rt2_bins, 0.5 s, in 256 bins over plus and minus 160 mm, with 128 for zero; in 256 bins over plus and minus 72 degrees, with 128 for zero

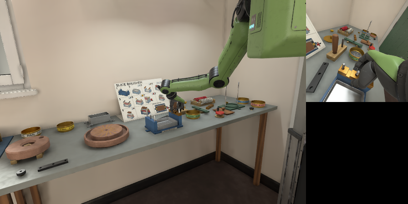R 367 -570 91, 15 -22 -97, -79 -61 1, 25, tips 15 22 125, 24 62 125, 7 62 125, -10 43 56. Base. Camera 325 532 438, 17 -96 -25, -99 -16 -5

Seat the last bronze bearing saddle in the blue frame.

0 128 128 128 128 128 128 153 128 128 128 128 136 128 128 136 128 128 125 135 128 128 128
